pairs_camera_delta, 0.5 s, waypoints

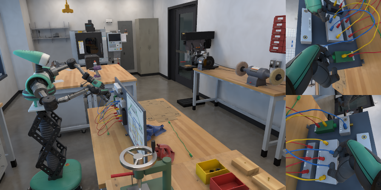R -300 53 1829, 62 74 24, 15 -42 90, 7, tips 18 31 107, 18 63 108, 6 44 74, -10 40 66, -21 39 60. L -399 -34 2039, 46 62 63, -70 -18 69, 7, tips 18 -31 106, 18 -63 108, 7 -43 74, -10 -40 66, -21 -39 60. Base. Camera 854, -4 -95 -31

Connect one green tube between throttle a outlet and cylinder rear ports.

R: position x=-51 y=-12 z=+13 rotation rx=-3.2 ry=+30.2 rz=+11.1 grip=+1 thumb thumb_x=+0 thumb_y=-1 thumb_z=+0 index index_x=+0 index_y=+0 index_z=+0 middle middle_x=+0 middle_y=-1 middle_z=+0 ring ring_x=+0 ring_y=+0 ring_z=+0 little little_x=+0 little_y=+0 little_z=+0 | L: position x=-26 y=+86 z=+124 rotation rx=-2.0 ry=-32.5 rz=-12.3 grip=-1 thumb thumb_x=+0 thumb_y=+0 thumb_z=+1 index index_x=+0 index_y=+0 index_z=+0 middle middle_x=+0 middle_y=+0 middle_z=+0 ring ring_x=+0 ring_y=+0 ring_z=+0 little little_x=+0 little_y=+0 little_z=-1 | base forward=+0 left=+0 turn_left=+0.0
